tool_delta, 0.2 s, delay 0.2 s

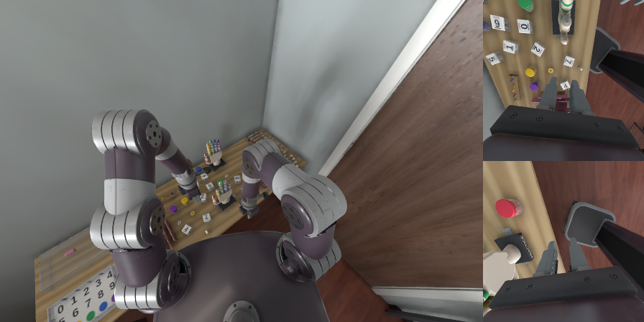R 34 826 296, 0 100 -1, 59 -1 -80, 26. L -207 687 323, 2 100 -2, 48 -3 -88, 27. Base. Camera 939, 0 79 61, 100 0 0

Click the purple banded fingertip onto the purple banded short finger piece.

R499499500500500500500 L379505523500499534500 B500500500
